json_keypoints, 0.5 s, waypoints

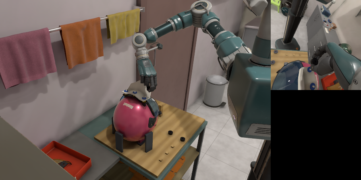R 408 -268 1129, 0 0 -100, -50 87 0, 19, tips 15 29 124, 24 63 125, 7 65 125, -10 43 56, -22 42 51. Base. Camera 330 646 1639, 14 -86 -50, -99 -16 0
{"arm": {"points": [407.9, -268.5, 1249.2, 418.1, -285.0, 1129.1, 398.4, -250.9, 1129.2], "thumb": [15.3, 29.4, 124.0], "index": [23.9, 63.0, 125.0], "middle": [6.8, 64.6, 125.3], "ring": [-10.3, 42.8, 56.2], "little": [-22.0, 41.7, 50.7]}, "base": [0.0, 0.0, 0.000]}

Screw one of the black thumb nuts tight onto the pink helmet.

{"arm": {"points": [434.5, -273.0, 1236.5, 444.0, -281.9, 1116.6, 427.7, -263.6, 1116.5], "thumb": [16.3, 42.5, 120.1], "index": [22.1, 56.9, 123.1], "middle": [6.2, 57.0, 122.4], "ring": [-10.6, 42.2, 56.0], "little": [-21.4, 41.5, 50.9]}, "base": [0.1, 0.1, 0.000]}
